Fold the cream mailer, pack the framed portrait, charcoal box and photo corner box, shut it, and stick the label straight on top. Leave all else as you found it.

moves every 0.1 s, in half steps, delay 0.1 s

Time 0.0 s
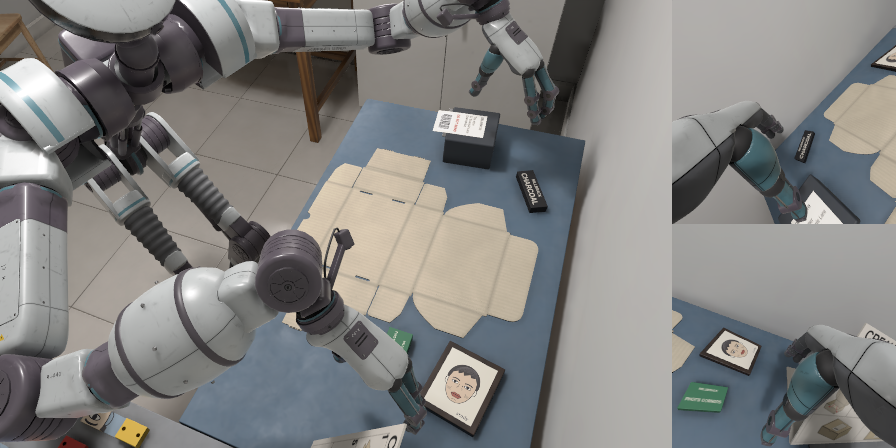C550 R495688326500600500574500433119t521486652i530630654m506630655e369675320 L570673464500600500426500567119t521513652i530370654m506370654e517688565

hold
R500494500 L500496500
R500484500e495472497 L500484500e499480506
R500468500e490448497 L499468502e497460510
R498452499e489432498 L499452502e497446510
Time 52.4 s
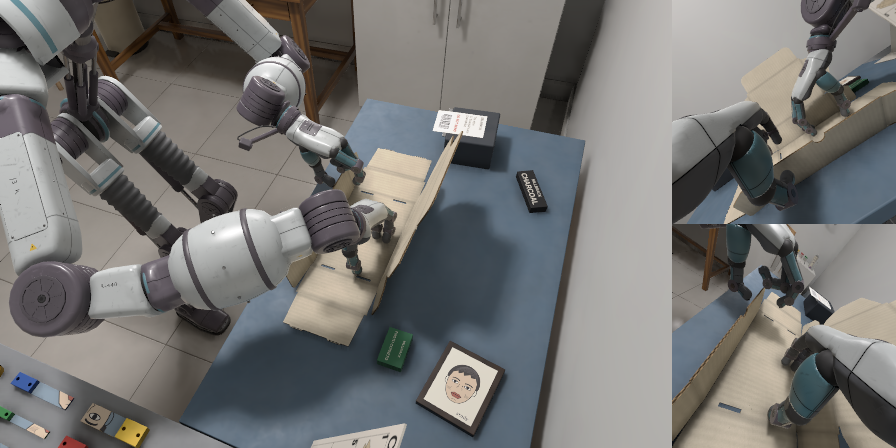C550 R495715407508600497555499584075t521511653i530606655m506605654e372671359 L486706447538590479422544546032t524478637i524406640m509446593e445713577

L516492528517524526500t502504505i499495505
L516494528517526522500t501511513i498488513e553450536
L513496529514530511500t497517515i498484514e546450548
L512496530510532499500t498513509e534450560
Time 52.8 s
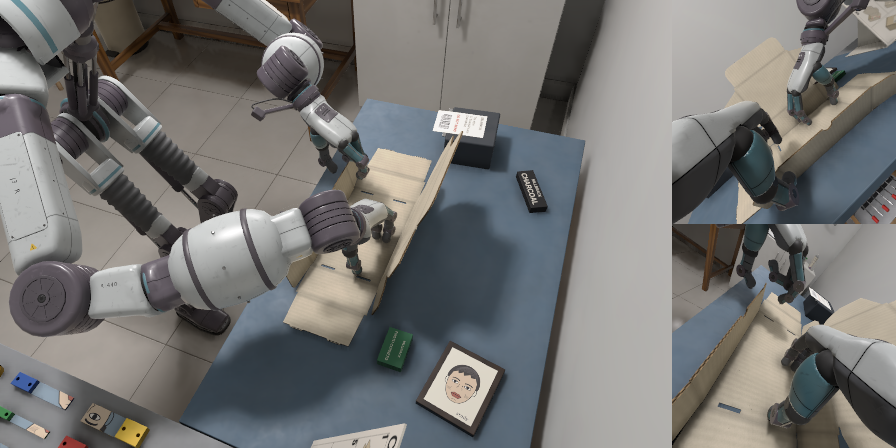C550 R495715407508600497554498584074t521510653i530605655m506605654e372671359 L487704453520597485426525563039t525482643i522400646m508446593e456705583

L509500531509534493500t500507504i500495503
L509500531510536492500t500501501
Ri499500499 L508502533510536492500t499502500
L510502534510536492500
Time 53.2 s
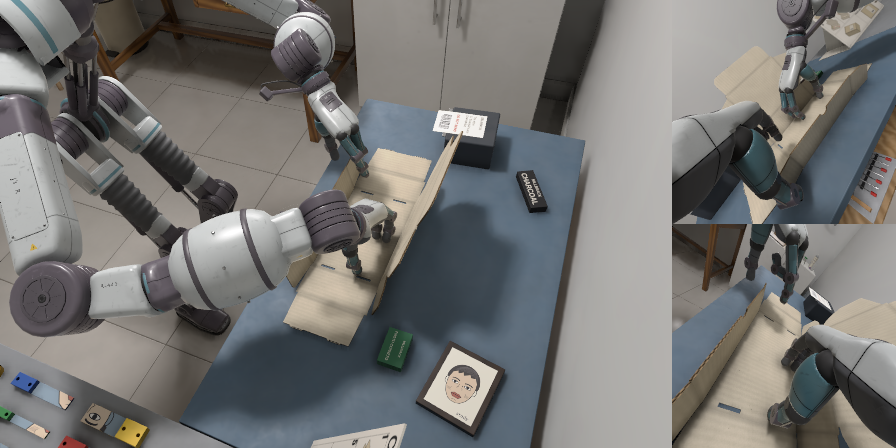C550 R495715407508600497554498584075t521510654i530605655m506605654e372672358 L488703460520597487444522580058t523495653i521387655m508446593e461695596

Rt506504500 L510502534511536493500t499502500
L510502534511536493500
Ri498499501 L511500532509536493500
L510502534509536493500
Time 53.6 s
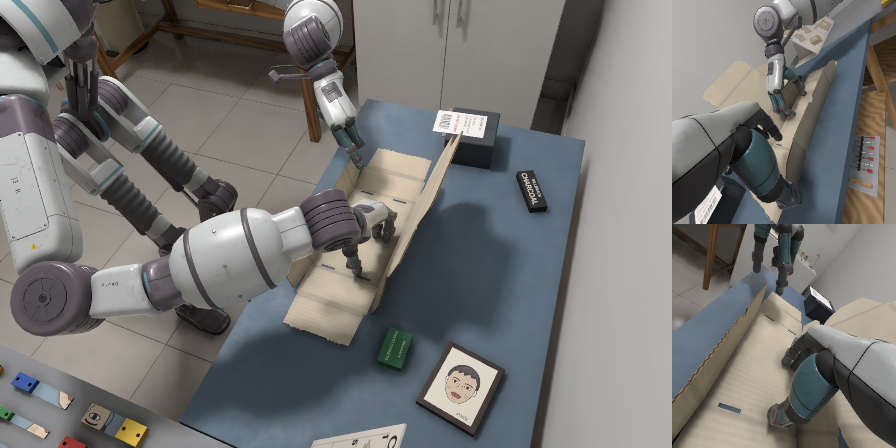C550 R496715407508600496554499584075t521510653i530606654m506605654e372672358 L489702468524596489468519593060t521497653i521387655m508446593e465683608

L510502534510536492500
Rt507505501 L510502534510536492500
Ri499499501 L510502534511534493500
L510502534511534493500
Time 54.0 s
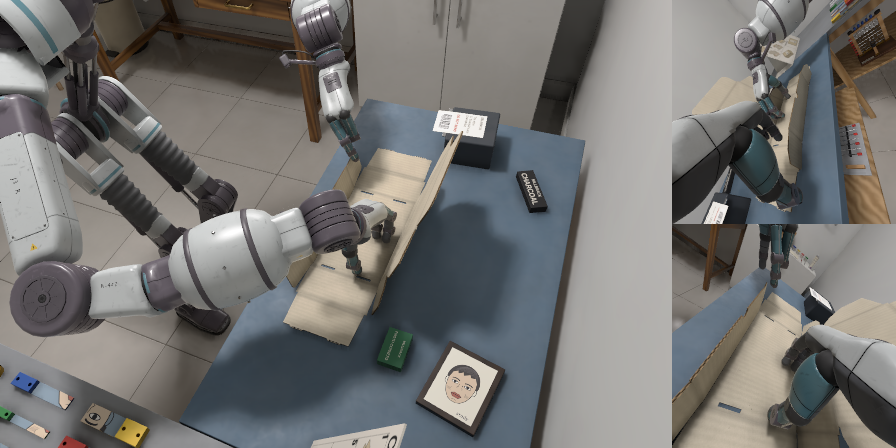C550 R495715407508600497554499584075t521510653i530606654m506605654e372672358 L490701475528595488493515599060t521497653i521387655m508446593e467672618

L508506530510536494500
L510510527509534493500
L510528522508526495500
L509546517506516497500
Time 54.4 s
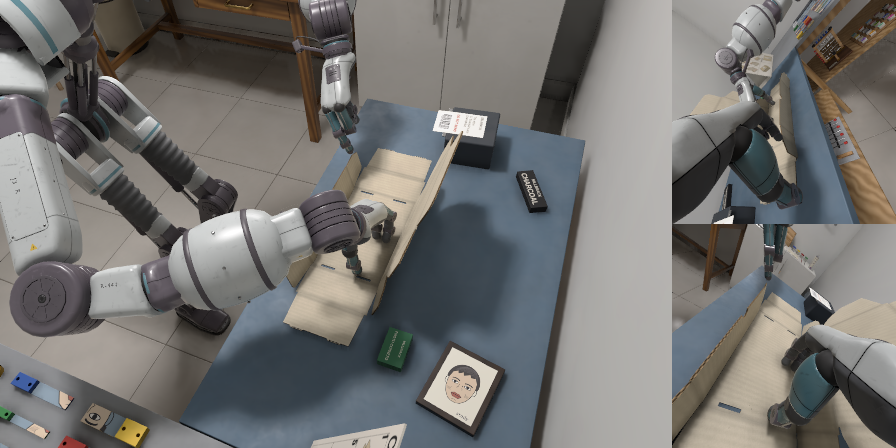C550 R495715407508600497554498584075t521510653i530605655m506605654e372672358 L491700482531594487518508598060t521497653i521387655m508446593e468663625

L506562506503508499500e491504507
L511568497
L528558489502500504500
L547540484503500506500
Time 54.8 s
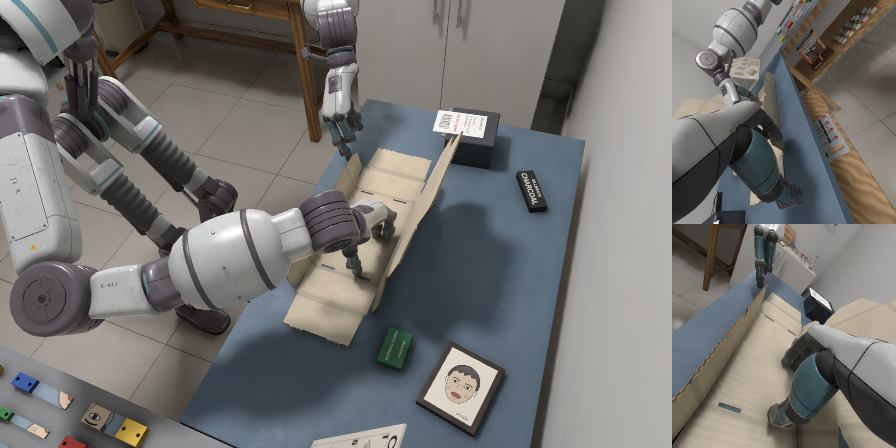C550 R495715407508600497554498584075t521510653i530605655m506605654e372672358 L491711484532594487526505597060t521497653i521388655m508446593e466663626

L560520473504500509500
L565506464506500510500
L557500450510500515500
Rt508505500 L548496438512498519500
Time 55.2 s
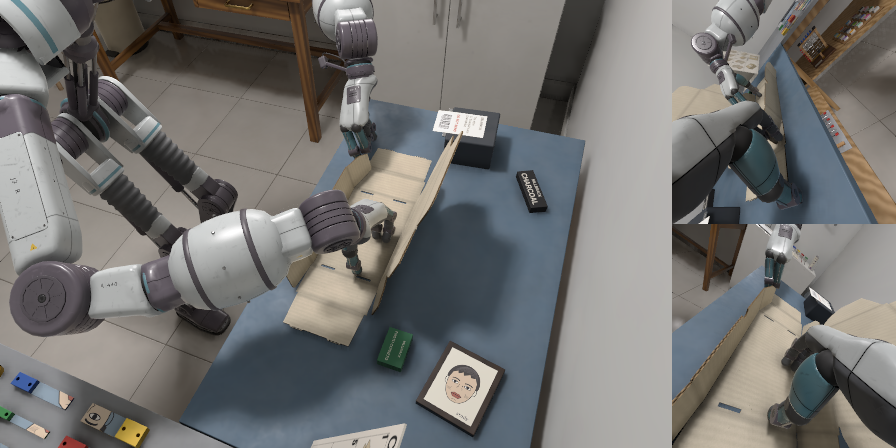C550 R495715407508600497554498584075t521510653i530605655m506605654e372672358 L501715481527596489526504597060t521497653i522388655m508446593e470666619

L531494428516498521500
L516494426517498522500i499499499
Ri499499500 L497496426517498519500
Rt508505501 L483500430516500516500e533502413
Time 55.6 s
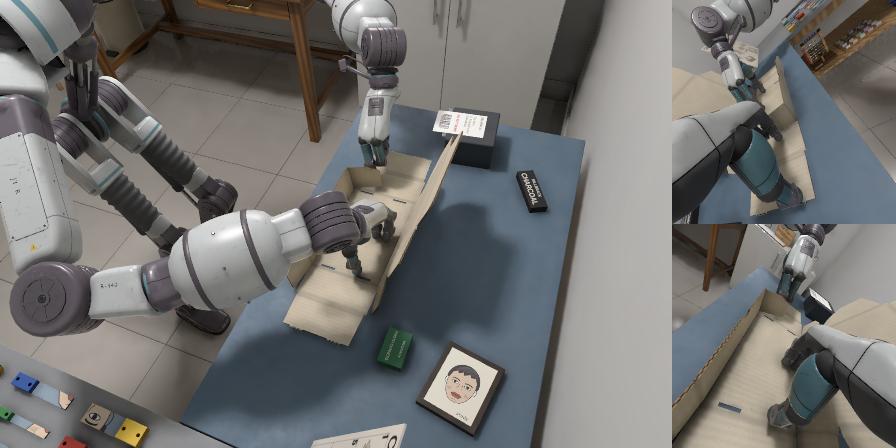C550 R495715407508600497554498584075t521510653i530605655m506605654e372672358 L506714468513599498525499597060t521497653i522388655m508446593e480669601

L474504443513500513500i500498500
L470504457511500509500
Rt507506501 L467510469509498508500
L469506474508500507500
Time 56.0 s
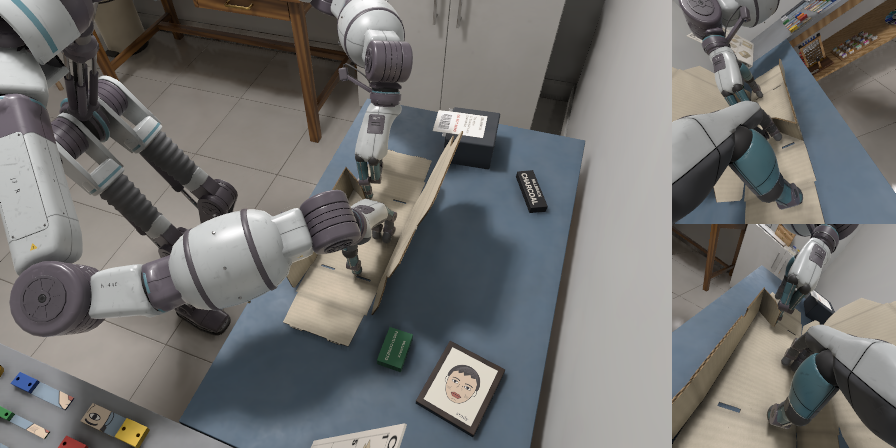C550 R496715407508600497554499584075t522510653i530606654m506605654e372671359 L500713457503600507525492597061t521497653i521386654m508446593e485670586

L481506484506500506500
hold
Li501500500
Li501500501
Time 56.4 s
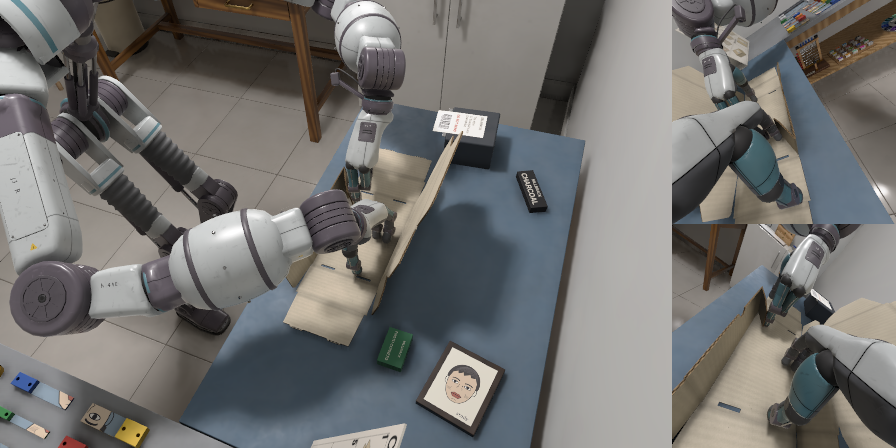C550 R495715407508600496554499584075t521511653i530606654m506605654e372671359 L495713454500599511525489596061t521497653i521386654m508446593e486670581

hold
Li500501500
Ri499498501 Li500501500
Li500501500
Ri498498501
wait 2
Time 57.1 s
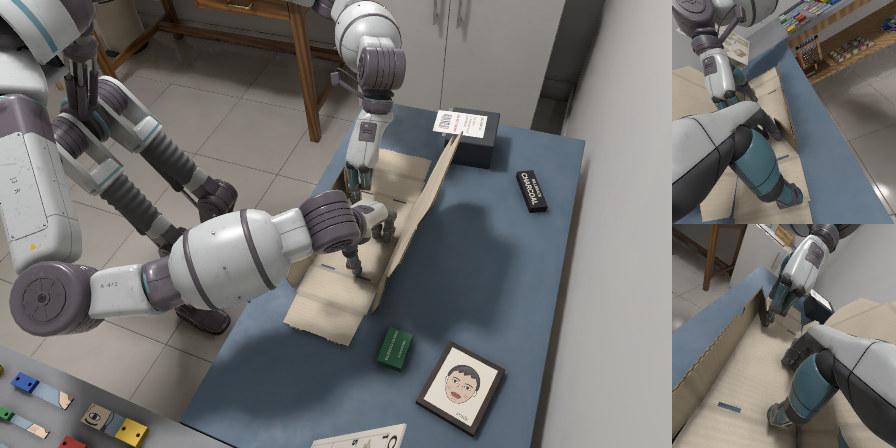C550 R495715407508600497554498584075t521511653i530605655m506605654e372671359 L495713454500599511525490596060t521497653i521387655m508446593e486670582

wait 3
Ri499498500
hold
Li500500499
hold
hold
L515506502498500499500
L534504513493500496500
L545502529489500491500
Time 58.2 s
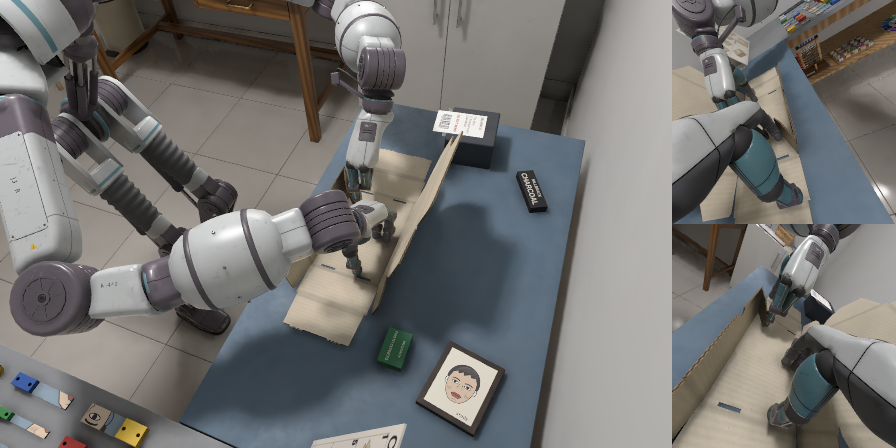C550 R495715407508600497554498584075t521511653i530606655m506605654e372671359 L496713455500599510525490596060t521497653i521387654m508446593e485670582

L544500547488500486500i501500501
L537498559487500483500i500500501
Ri498498500 L532498568485502482500
L523502555488502486500
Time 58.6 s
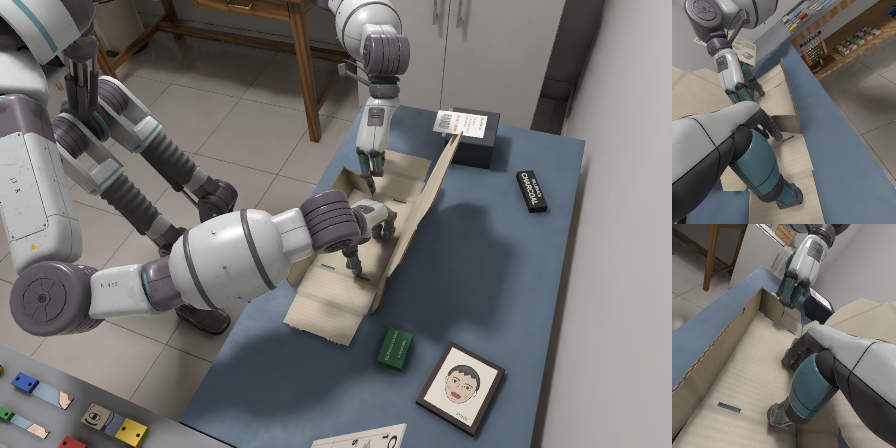C550 R496715407508600497554499584075t521510653i530605655m506605654e372671359 L504712464510600502524496597061t521497653i522387655m508446593e482669594

L513504529492500493500
Rt507506501
Ri499498500 L506506494
hold
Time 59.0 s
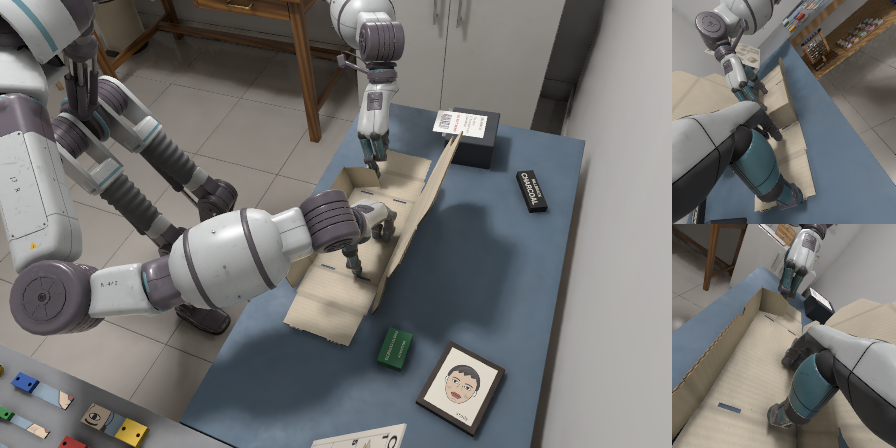C550 R495715407508600496554499584075t521510653i529605654m506605654e372671359 L506712471517599496525500597060t521497653i521387655m508446593e478668605

hold
L514494496502488508500
L523482497504474514500
L529474498506466517500e512486495
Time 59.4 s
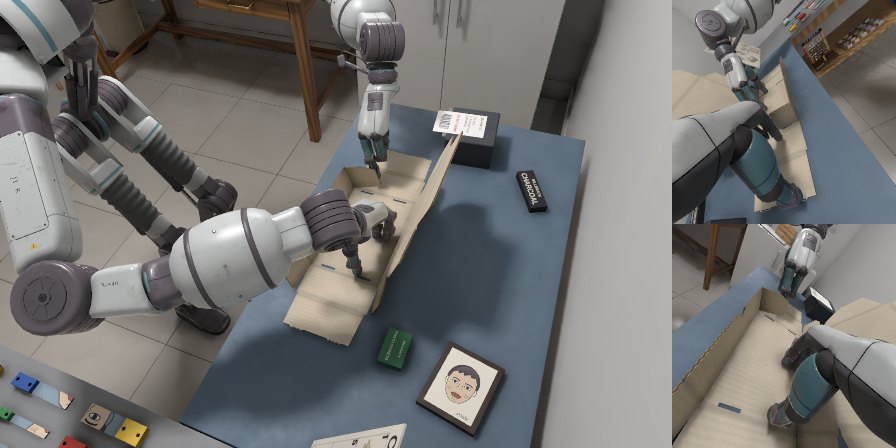C550 R495715407508600496554499584075t521510654i530605654m506605654e373671359 L507711471515599496522500598060t521497653i521387655m508446593e478668604

Ri499497501 L526478499506464517500e512486495
L529476498505466519500
L528478500503466518500
L529476498504466516500
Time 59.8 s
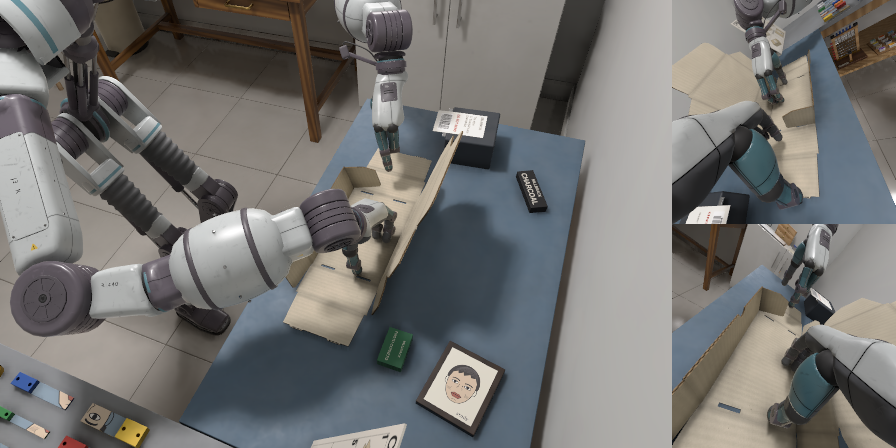C550 R495715407508600496554499584075t521510654i530605654m506605654e373672358 L511705472503600502498498600060t521497653i521387655m508446593e480665603

Rt508506500 L529480498504466516500
L531482495504466516500
L537488492504470516500
L558492481504482509500
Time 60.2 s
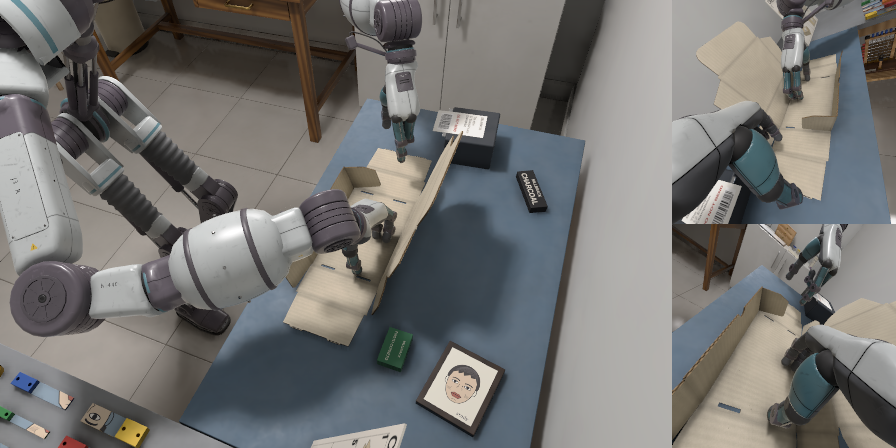C550 R495715407508600497554499584075t521510653i530605655m506605654e372672358 L515700472490599503475495597060t521497653i521387655m508446593e482664602

L579496468502492504500
L592502459
L590514458e525494438
L566542463
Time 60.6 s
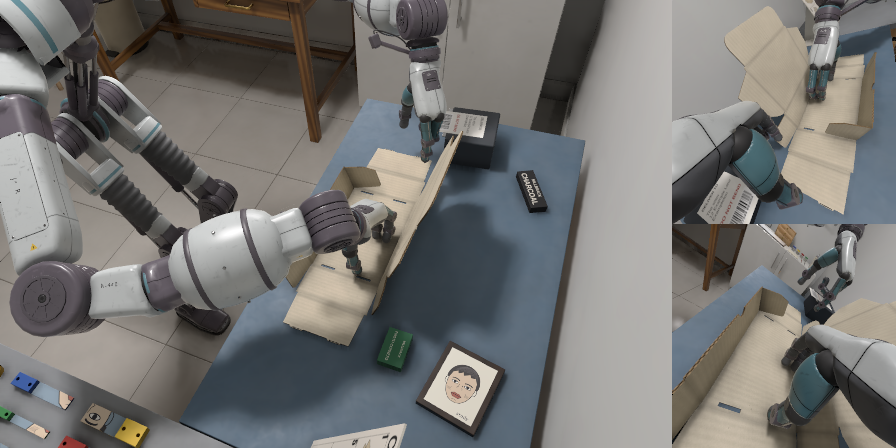C550 R495715407508600497554498584075t521510653i530605655m506605654e372672358 L528698468485599503467492594060t521497653i521387655m508446593e486663592

L535570468
L505588475
L489580487499502497500
L472556509498510496500
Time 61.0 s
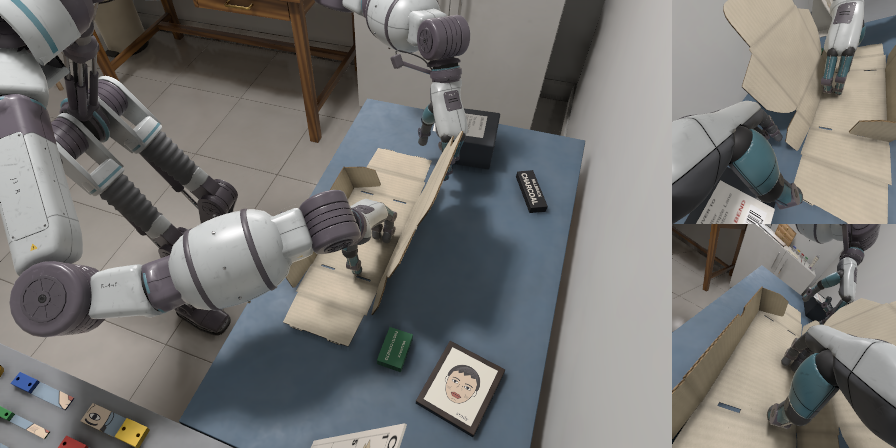C550 R496715407508600497554498584075t521510653i530605655m506605654e372672359 L536708462485599503467492594060t521497653i521387655m508446593e487666584

L458528528496520495500
L457510530495528492500
L460506520496532491500
L465506505495534488500e494494522
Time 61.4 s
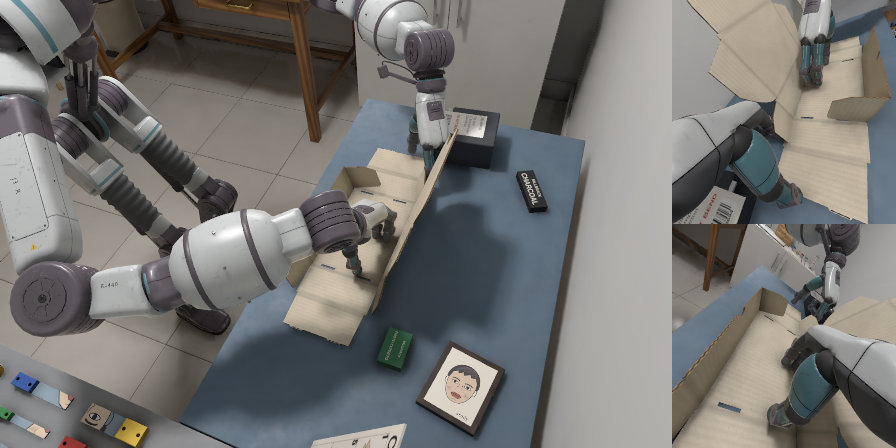C550 R496715407508600497554498584075t521510653i530605655m506605654e372672358 L528714466489599502478495597060t521497653i521387655m508446593e483670591

L469504493496534486500
Rt507507501 L472502484495532481500
L473504479496530479500
L476502474495528476500i501500499
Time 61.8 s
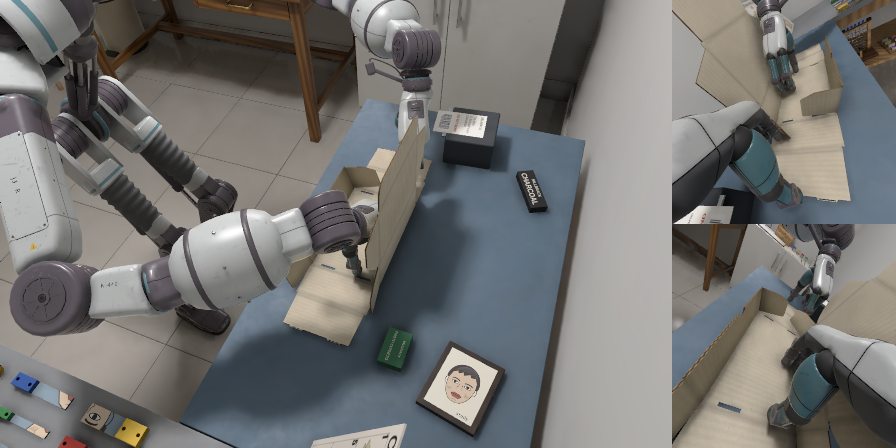C550 R496715407508600497554498584075t521510653i530605655m506605654e372671359 L521714466501600501500499600060t521497653i521387655m508446593e482669594

L480502467496526475500
L482504457497524473500
L483504446499524474500
L491506441501520475500i500498500
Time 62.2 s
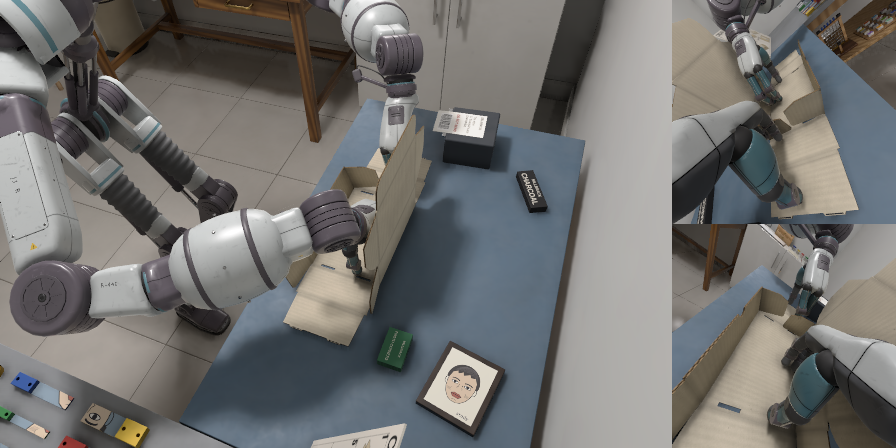C550 R496715407508600497554499584075t521510653i530605655m506605654e372671359 L517714460519598496519500598060t521497653i522388654m508446593e482670593

L498506441502516478500
L504508446502514480500
L510508455502512485500
Rt507507500 L510508471i500499501
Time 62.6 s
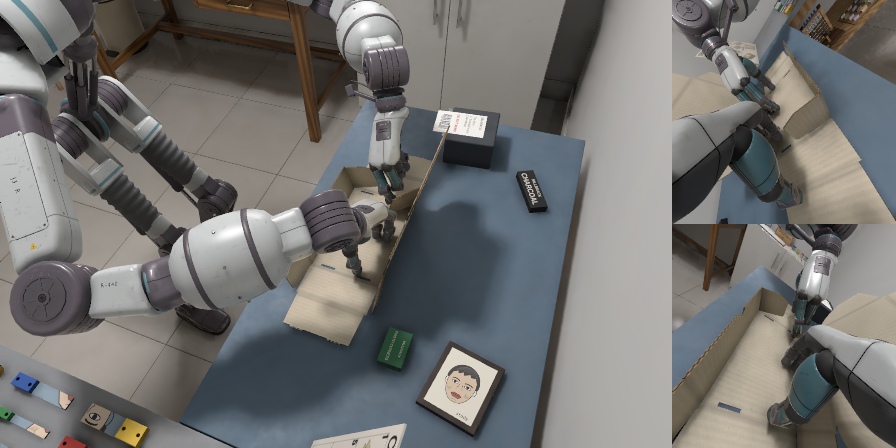C550 R496715407508600497554499584075t521510653i530605655m506605654e372671359 L516714449535594494531495595060t521497653i522387654m508446593e484672584

hold
L506506497500500500500
hold
hold
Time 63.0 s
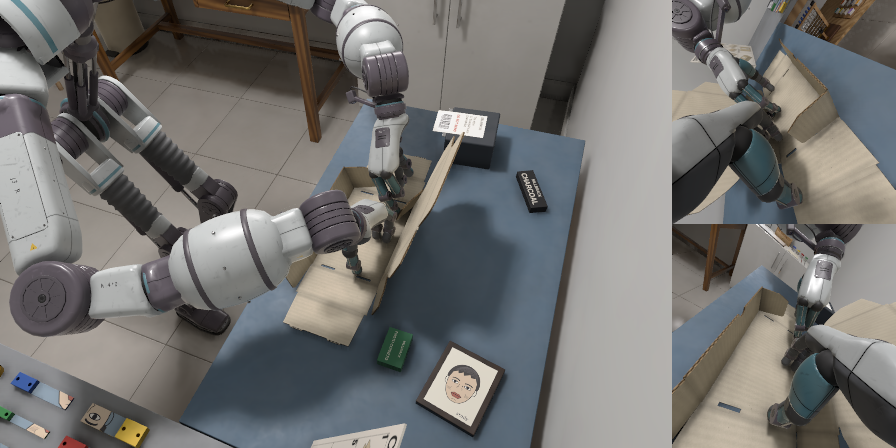C550 R495715407508600497554498584075t521510653i530606655m506605654e372671359 L516714446538592493533494594061t521497653i522387655m508446593e485672581

hold
Li499500499
hold
hold
hold
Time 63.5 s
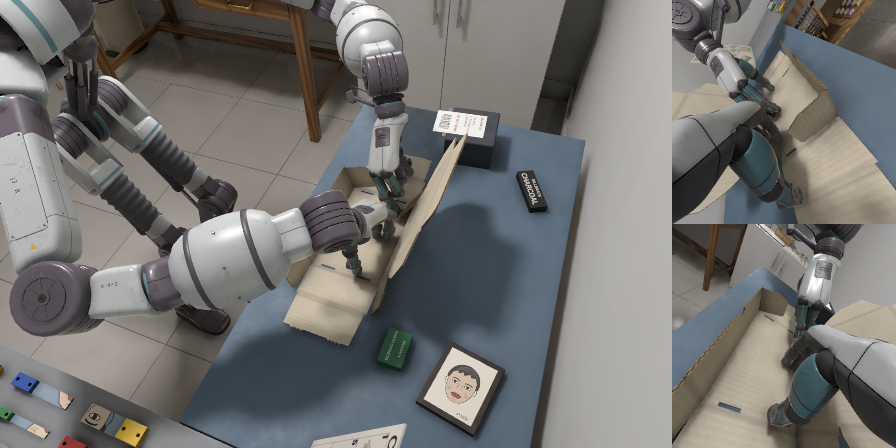C550 R495715407508600497554498584075t521510653i530606655m506605654e372671359 L516714446538592493533494594061t521497653i521387654m508446593e485672581

Rt507507501
Li500501500
hold
hold
Li500500501
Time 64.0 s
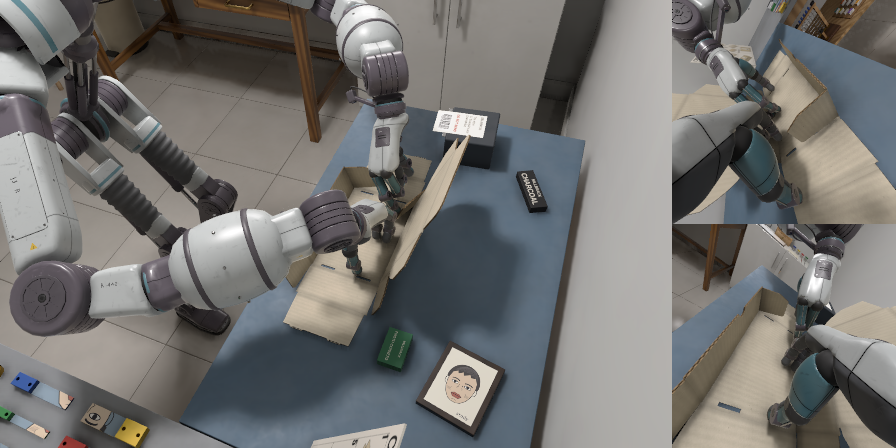C550 R495715407508600497554499584075t521511653i530606655m506605654e372671359 L516714446538592493533494594060t521497653i521387654m508446593e485672581

L505506499
Ri498496500 L501504517499494509500
L499502537499488518500
L506500548500484523500
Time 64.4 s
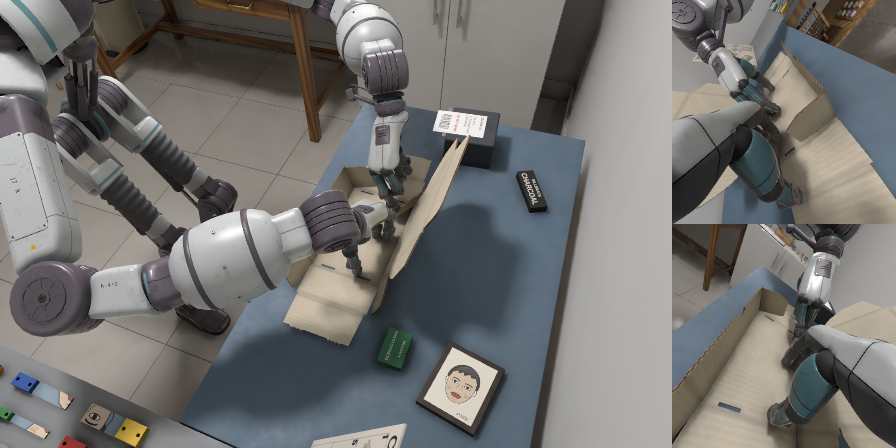C550 R495715407508600496554499584075t521511653i530606655m506605654e372671359 L516713448535593493531495595060t521497653i521387655m508446593e484672583

L514500543502482524500
Ri499496501 L522500538502480524500e500488528
L524502535502480524500e498488527
L527500537502480524500
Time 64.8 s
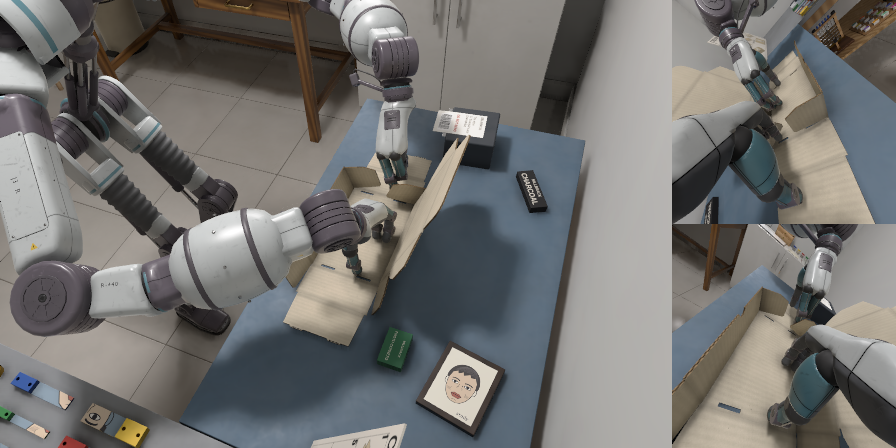C550 R495715407508600497554499584075t521510653i530605655m506605654e372671359 L517712458520598497519499598060t521497653i521387655m508446593e483671590

L524502535502482524500
Rt507507500 L517504522501488517500
L510504506
Ri499497500
